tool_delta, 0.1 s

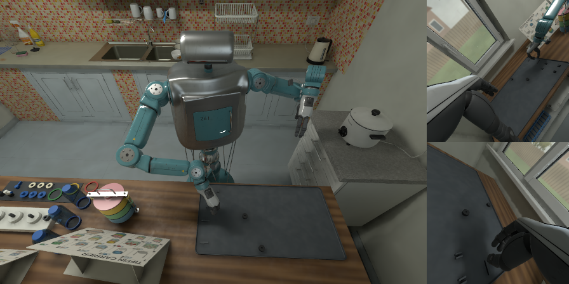R -10 882 383, -2 100 0, 55 1 -84, 17, tips 15 31 124, 22 62 125, 4 63 125. L 376 589 632, 0 100 0, 24 0 97, 96, tips 15 12 123, 21 -106 124, 4 -106 125. Base. Camera 991, 0 74 67, 100 0 0

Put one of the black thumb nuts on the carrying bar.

R543531517499500494501t500499500i500500500m500500500 L500500500500500500500 B500500500
